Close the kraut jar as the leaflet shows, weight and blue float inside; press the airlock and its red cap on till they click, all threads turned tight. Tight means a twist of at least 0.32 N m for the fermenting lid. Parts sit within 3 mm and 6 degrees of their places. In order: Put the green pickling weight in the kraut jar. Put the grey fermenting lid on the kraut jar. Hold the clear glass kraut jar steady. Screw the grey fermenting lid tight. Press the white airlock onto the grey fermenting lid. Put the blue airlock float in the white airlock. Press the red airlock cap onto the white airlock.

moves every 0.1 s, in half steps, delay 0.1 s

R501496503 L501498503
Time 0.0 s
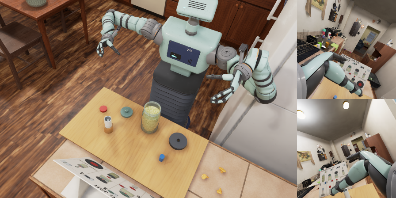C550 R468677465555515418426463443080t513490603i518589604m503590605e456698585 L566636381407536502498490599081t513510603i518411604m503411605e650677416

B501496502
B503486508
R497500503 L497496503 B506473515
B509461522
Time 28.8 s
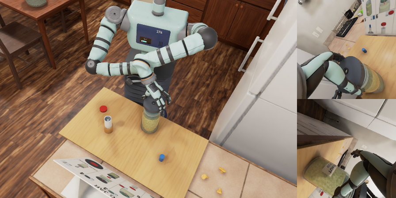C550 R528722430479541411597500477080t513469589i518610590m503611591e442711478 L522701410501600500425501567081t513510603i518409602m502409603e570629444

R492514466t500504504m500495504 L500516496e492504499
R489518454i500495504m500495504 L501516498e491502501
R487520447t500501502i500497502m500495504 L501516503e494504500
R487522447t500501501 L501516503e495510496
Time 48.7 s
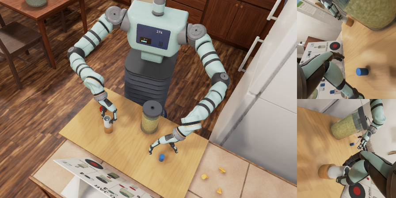C550 R471728403485593468591500459030t513514605i517556606m503557606e419700486 L538732365501593463600500504081t513521597i518401598m503400599e603683438

Rm500497499
R501488503i500491498m500496499
R501470503m500495499
R501454503
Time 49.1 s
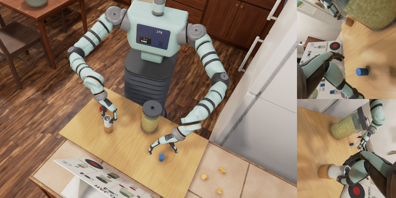C550 R471726403485593468591500459028t513516604i518557606m503558605e419700486 L538732365501593463600500504081t513521597i518401598m503400599e603683438

R503444503
R509438504
R521434507500498500500
R536430508500494500500
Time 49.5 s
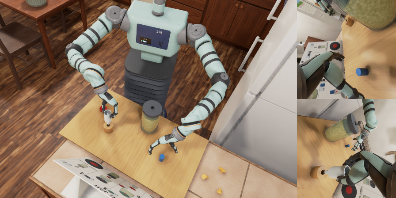C550 R472714403485593468591500459028t513515604i518556606m503557605e418693483 L538732365501593463600500504081t513521597i518401598m503400599e603683438

R553424509500492500500
R563420511500492500500
R564420511500492500500
R567424510501492498500
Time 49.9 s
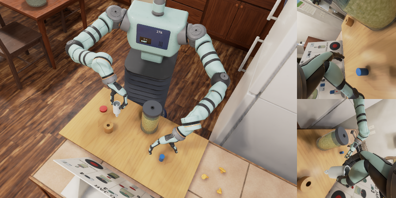C550 R484697404487593467593501464028t513515604i518556606m503557605e422683477 L538732364501593463600500504081t513521597i518401598m503400599e603683438

R573428513501492498500
R579438513500492500500e556464465
R585450514498492499500e559472468
R589466515498492499500
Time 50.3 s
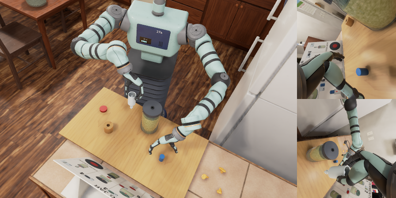C550 R501683407489594466595501470028t513515604i518556606m503557605e432673470 L538732365501593463600500504081t513521597i518401598m503400599e603683438

R591482516500492500500
R579494513501494498500
R558498511499496497500
R534498507498496499500
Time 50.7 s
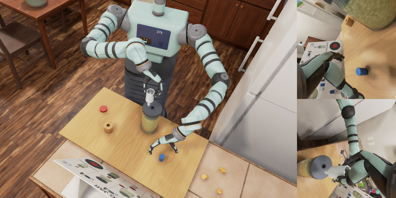C550 R520680409491594466597500475028t513515604i518556606m503557605e444668464 L538732364501593463600501504081t513521597i518401598m503400599e603683438

R512498507
hold
R497498503
hold
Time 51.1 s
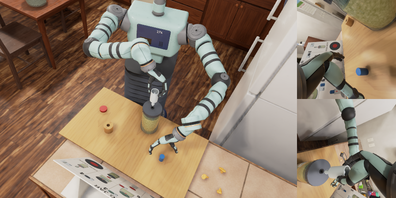C550 R523680410491593466597500476028t513515604i518556606m503557605e448668463 L538732364501593463600500504081t513521597i518401598m503400599e603683438

R498500504 L500502504500498500500t500495502i500506503m500505503
R500510504499500497500 L498514504t500490505i500512506m500510506
R500516504 L498524506499498497500t499489506i500512507m500512506e490508498
R497516503499500497500 L498530506i500511504m500512503e490510498
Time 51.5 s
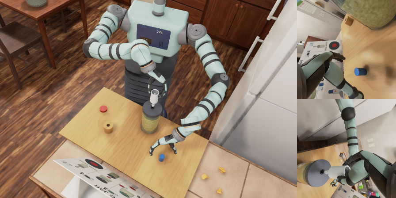C550 R524682410492593465597499476028t513515604i518556606m503557605e447669464 L538735365501593463600500505081t513515600i518408602m503406603e603684438

R497514503 L496528505i500510502m500512501
R498512504 L498524506t500493502i500512501m500512501
R498510504 L501516503t500489501m500513500
Lm500512500
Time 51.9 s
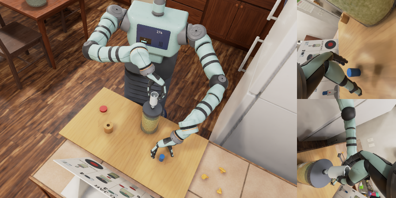C550 R524686410493593465597498476028t513515604i518556606m503557605e446672464 L538741365502593463600499505073t512507604i517423607m503421605e602686438

L498498504t500490500i500505499m500512500
Lt500490500i500509499m500505500
Lt500489500i500510500m500505500
Lt500489500i500504500m500503500
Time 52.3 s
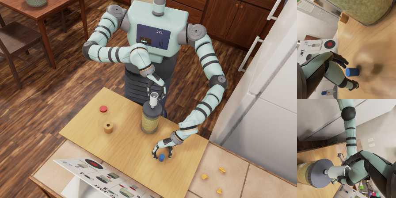C550 R524687410493593465597498476028t513515604i518556606m503557605e446673464 L538742365502593463600499505050t512494605i517431605m503433605e602687438

Lt500501500m500501500
L496494505t501496499i500505499m500504499
R496496505 Lt501500500i500502500m500501500
Lt500496500i500502500
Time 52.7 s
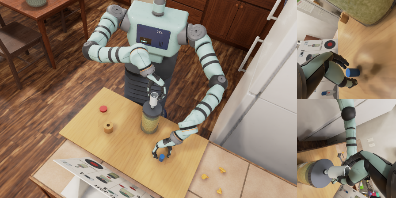C550 R524687410493593465597498476028t513515604i518556606m503557605e446673464 L537742365502593463600499505040t513489604i517436605m503436605e602687438

Lt500493500i500505500m500502500
Lt500499500i500501500m500500501
Rt500514497i499490497m501495498 Lt500499500m500499500
R498500504t501523494i499484494m501492497 Lm500499500
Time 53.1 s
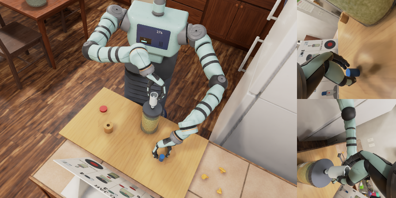C550 R523687410493593465597498476028t513515604i518556606m503557605e446673464 L537742365502593463600499505034t513484605i517438605m503437606e602687438

R498502504t502528492i499481493m501490496
R498502504 Li500499500
R498504504t503529491
R497504501
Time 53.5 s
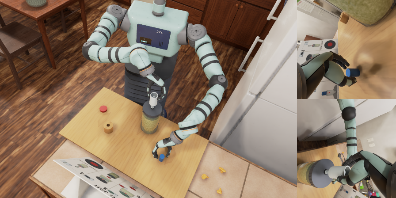C550 R523687410493593465597498476027t512516604i518555605m504556605e446673464 L537742365502593463600499505036t513485605i518437605m503436605e602687438

R497506501
R497510501
R496514500
R496516500
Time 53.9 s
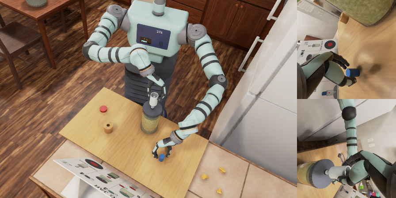C550 R524688410493593465597498476027t511516604i518555605m504557605e446674464 L537742365502593463600499505036t513485605i518436605m503436605e602687438

R496518498t506528491i499481493
Rt504528492m500490497
R496516500
R496512500
R496506498
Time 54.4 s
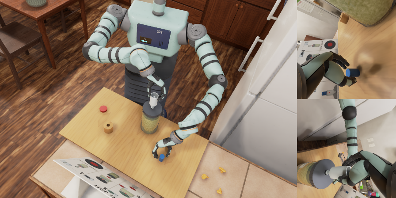C550 R524688410493593464597498476026t510517604i519555605m503557605e446674464 L537742365502593463600499505036t513485605i518436605m503436605e601687438

R496500498
R496496500
R495492502
R495488502
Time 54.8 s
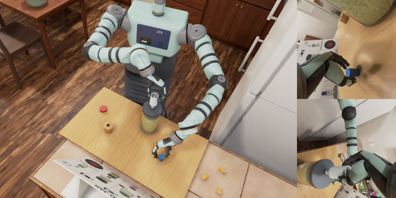C550 R524688410493593465597498476027t511517604i519555605m503557605e446673464 L537742365502593463600499505036t513485605i518436605m503436605e601687438

hold
hold
hold
Rt501516497i498489497m500494498 Lt500495500i500505500m500505500
Rt500501500i500499500m500499500
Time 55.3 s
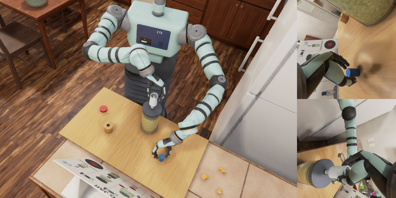C550 R523687410493593465597498476027t512517604i519555606m504557606e446673464 L537742365502593463600499505036t513485605i518436605m503436605e602687438

Rt500499500i500501500m500501500 Lt500495500i500505500m500505500
Rt500499500i500501500m500502500 Lt500495500i500505500m500505500
Rt500498499i500502499m500502499 Lt500496500i500505500m500505500
Rm500502499 Lt500495500i500506500m500505500
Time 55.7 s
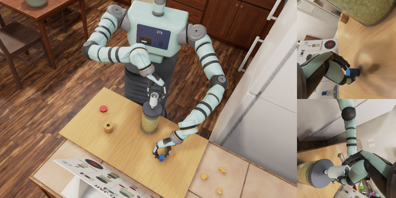C550 R523687410493593465597498476031t512515605i520558606m503560606e446673464 L537742365502593463600499505025t513480605i518442605m503442605e602687438

Rt500494499i500509499m500508499 Lt500495500i500506500m500505500
Rt500494500i499513499m500509499 Lt499500500i500506500m500500499
Rt501497501i498510500m500507500 Lt500496499i500502499m500501499
Ri499504500m500503500 Lt500493498i500502499m500502499
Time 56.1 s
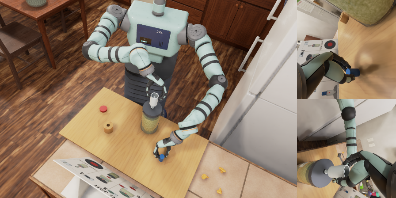C550 R523687410493593465597498476043t512510604i519565605m503566605e446673464 L537742365502593463600499505019t513478605i518447606m503446606e602687438

R498488504i499499500 L500488504t501493498i500501499m500502500
R498466504 L499466508i500503499m500503499
R483452510 L496442516i500504499m500504499
R451448523502504501500 L490420528500502500500
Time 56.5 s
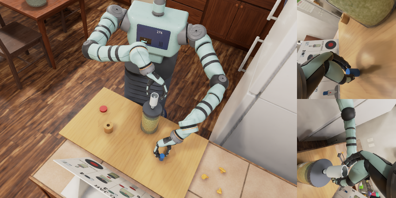C550 R523683410493593465597498476047t513509605i518569605m503569605e446670464 L537739365502593463600499505018t513477604i518447606m503445606e603685438

R422456533503506499500 L485406541500504500500t500494499
R406470539503504499500 L484402545500504500500t500493499e523444503
R401482541503506499500 L484400545502504501500e516442502
R402492539504506500500 L484400545502504501500e513446505
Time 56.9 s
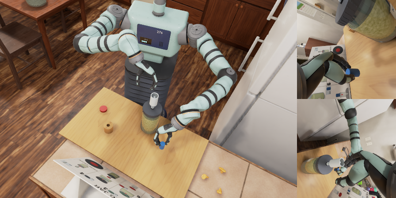C550 R509675416492594466596498473046t513510605i518569605m503569605e433666469 L535720373502593462600499503018t513477605i518447605m503446605e609674439

R402498538504506500500e428512548 L486400544502504501500e508448506
R402498539504506500500e433512552 L486400544502506501500t501493498
R404510538504506502500 L485402548
R409528536504506502500 L484400550500504500500
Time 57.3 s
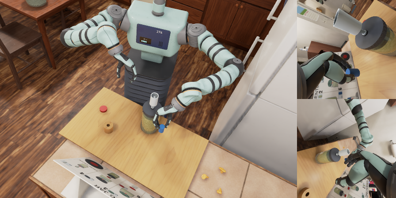C550 R487674424492594468595498469046t513510605i518569605m503569605e416668480 L532698382500593463600500500018t513477605i518447605m503446605e612661441

R424552531506506500500 L483404551
R447576524504506500500 L485404552503504499500
R465592516504508500500 L482418560503506499500
R476598510504508500500 L476448574502506501500
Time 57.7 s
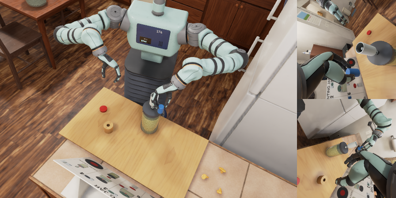C550 R470685430491595471593498464046t513510605i518569605m503569605e405676493 L528677393499593463600499497018t513477604i518447605m503446605e613650443

R479600509504506502500e493570534 L477476577
R481600509504504502500e500574532 L483492562500502500500
R481598509503506499500e500566537 L490498541
R481598509503506499500e501560539 L494498519502502501500
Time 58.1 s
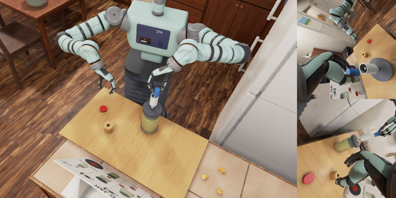C550 R465708432489596474592499460046t513510605i518569605m503569605e402691502 L523671408498593462600499495018t513477604i518447605m503446605e614645445

R481596509502506501500e506556537 Lt500494499
R484586508502504501500e508550534 Lt500495499
R488570508502504501500
R491546507 L503498503t500494499
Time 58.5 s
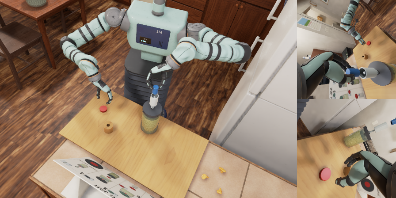C550 R460730434489597476590499456046t513510605i518569605m503569605e403703510 L522671410498593463600500494018t513477605i518447605m503446605e614645445

R496524505500502500500
hold
hold
hold
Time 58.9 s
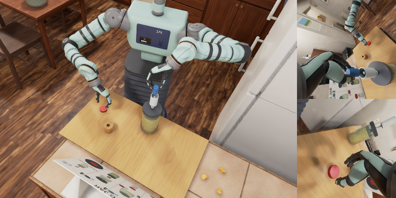C550 R459737434489597477589499454046t513510605i518569605m503569605e404707513 L522671410498593463600500494018t513477605i518447605m503446605e614645445

hold
hold
R502498501 L502498501
L504498502
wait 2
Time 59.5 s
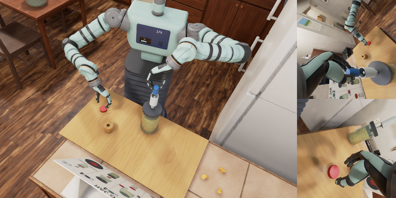C550 R459738434489597477589500454046t513510605i518569605m503569605e404707513 L522671410498593463600500494018t513477605i518447605m503446605e614645445

R503516503t500497499i500503500m500503500 L499512502
R505536504499498502500i500504500m500504500 L499526502501500498500
R504540502m500503500 L502530501
R502536501500500500500t500498500 L502528501
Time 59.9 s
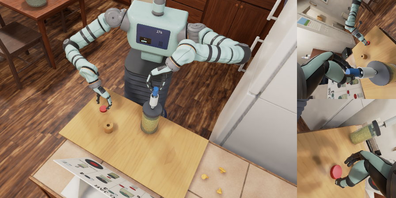C550 R460742434488597477589500455050t513508604i518571605m503571605e405710514 L522674410498593464600499494018t513477605i518447605m503446605e614646445

R501520503 L501526503
L500522504
R501498503 L500512504
L501502503
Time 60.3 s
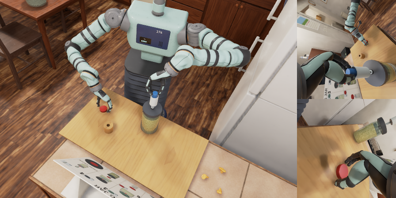C550 R460747434488597477589500455053t513506604i518572605m503572605e406712515 L522680410499593464600499494018t513477605i518447605m503446605e615649444

hold
hold
Rt500506500i500494500m500495500 Lt500497500i500501500m500502500
Lt500499500i500499500m500501500
Ri500494500m500495500 Lt500501500m500499500
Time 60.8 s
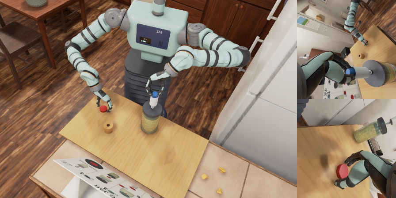C550 R460747434488597477589500455052t513507604i518572605m503572605e406712515 L522681410498593464600499494018t513478605i518448605m503446606e615649444

Rt500505500i500495500m500495500 Lt500501500i500498500m500498500
Rt500504500i500495500m500495500 Lt500502500i500497500m500497500
Rt500504500i500495500m500495500 Lt500503499i500496500m500496499
Rt500499500i500496500m500495500 Lt500505499i500490500m500494499
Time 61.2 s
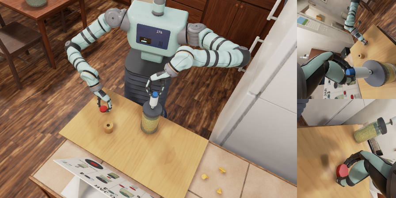C550 R460747434488597477589500455039t513513604i518564605m503565605e406712515 L522681410498593464600499494021t513480605i518447605m503444606e615649444

Rt500502500i500500501m501500500 Lt500503500i500489501m500495500
Rt500507500i500498500m500500499 Li500493500
Rt501509499 Li500499500
R503486503t501509499i500496499m500497500 L503488497
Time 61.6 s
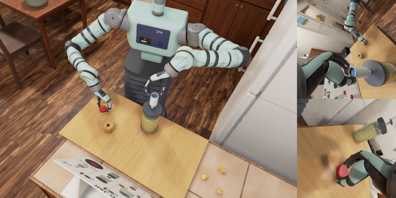C550 R460747434488597477589500455038t513513605i518563606m504564605e406712515 L522681410499593464600499494033t513484605i518437606m503439605e615649444

R506468502i500495499m500496500 L509476489
R515448495500498500500t500506499 L519470471502502501500
R531432489500496500500 L530472443500504500500e498500499
R544420483500494500500 L540478424499504502500e493504495
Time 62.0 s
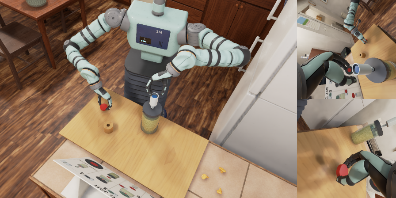C550 R461741434488597477590500456036t513515604i518563605m503564605e405709512 L524677406498593464600499493033t513484605i518438605m503438605e615649444

R549416481500494500500 L546482415499504502500
R551414482500494500500e520462437 L546486415498504499500
R550414484500494500500 L545494417498504499500
R548412483501494498500 L542514424498504499500
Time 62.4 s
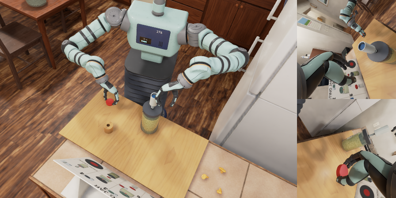C550 R471723430489597476591501460036t513514604i518562605m503563605e408701499 L534674388496593465599500489033t513483605i518438605m503438605e613650443

R548412483501494498500 L536544435498504499500
R550414484500492500500 L530564443498504499500
R551416482498492499500 L525576454498504499500
R553416481498494499500 L522580462496504498500
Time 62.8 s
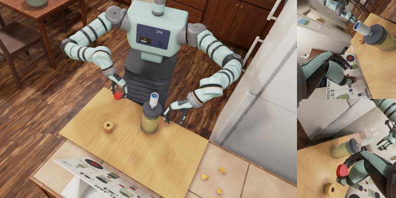C550 R482704425490597477593501464036t513514604i518562605m503563605e413688486 L542682372495594465599500485033t513484605i518438605m503438605e608657439

R555418482500494500500 L519576465496504500500
R555418482500494500500e552450452 L515562474
R556420480498494499500 L509542482
R563430478499494497500 L506522492
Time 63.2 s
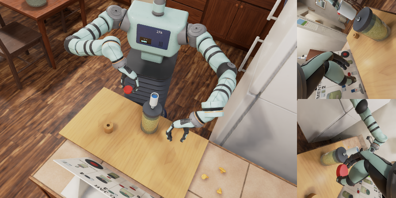C550 R495686420491597476595501469036t513514604i518562605m503563605e423675475 L547699363493593464598500482033t513484605i518438605m503438605e604667437

R573444476499494497500
R579464472498494499500 L498498504500502500500
R581486471498494499500
R569498474498494499500
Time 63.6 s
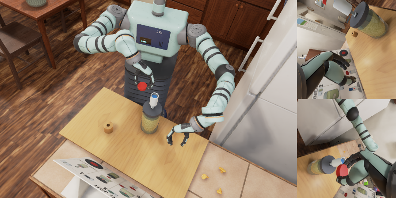C550 R511674414493597476596501474036t513514604i518562605m503563605e439664466 L547703362493593464598500482033t513484605i518438605m503438605e603669436

R549502481
R527502492
hold
hold
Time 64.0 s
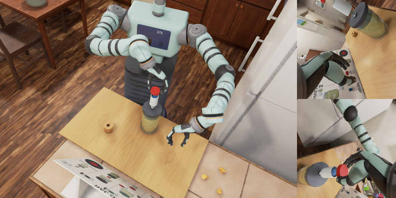C550 R523675409493597476597501476036t513514604i518562605m503563605e451663463 L547703362493593464598500481033t513484605i518438605m503438605e603669436

R497496503498500499500
hold
hold
hold
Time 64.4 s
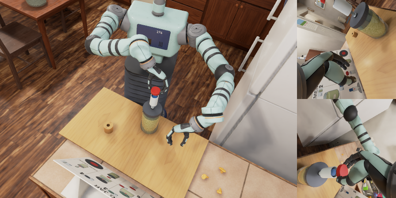C550 R523674409494597475597500476036t513514604i518562605m503563605e451663463 L547703362493593464598500481033t513484605i518438605m503438605e603669436

hold
R496498505
hold
hold
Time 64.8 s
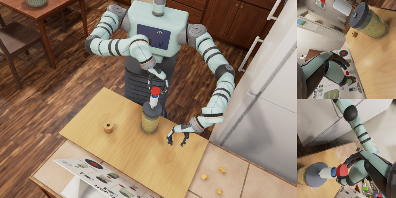C550 R523675409494597475597500476036t513514604i518562605m503563605e450663463 L547703362493593464598500481033t513484605i518438605m503438605e603669436

hold
R500512506498500499500
R499526508496500498500
R498526506
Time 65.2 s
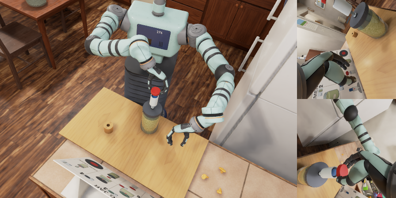C550 R523676410494597475597500476036t513514604i518562605m503563605e450664463 L547703362493593464598500481033t513484605i518438605m503438605e603669436

R498520506
R498516506
R498514504
R499508502
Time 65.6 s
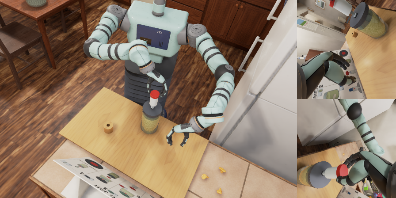C550 R523681410494596474597499476036t513514604i518562605m503563605e448669463 L547703362493593464598500481033t513484605i518438605m503438605e603669436

hold
hold
hold
hold
R498498504t500510499i499494499m500496499
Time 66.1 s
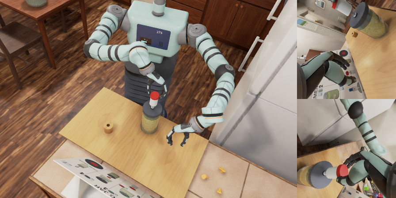C550 R523683410494596474597499476036t513514604i518562605m503563605e448669463 L547703362493593464598500481033t513484605i518438605m503438605e603669436

R498502504t501519496i499488498m500493498
R498502504t502529491i499482495m500489496
R497502503t503530491i499482495
R497504503t503530491i499481495m501488497
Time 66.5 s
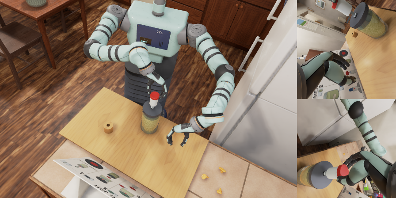C550 R523683410494596474597499476033t513516604i518561605m503563605e448670463 L547703362493593464598500481033t513484605i518438605m503438605e603669436

R497506503
R497508501
R497510501
R497512501
